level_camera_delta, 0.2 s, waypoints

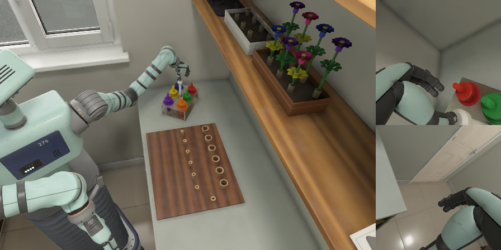R -213 734 239, 0 100 0, 66 0 -75, 81, tips 13 -10 103, 18 89 104, 3 90 105. L -20 889 1180, 0 100 -1, -72 -1 -70, 36, tips 13 -16 104, 18 -65 105, 4 -65 105. Base. Camera 1096, 1 74 67, 100 -1 0

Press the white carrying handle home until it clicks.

R502500504500500500500 L502494502501500500506t500505501i500500500m499500500 B500500499
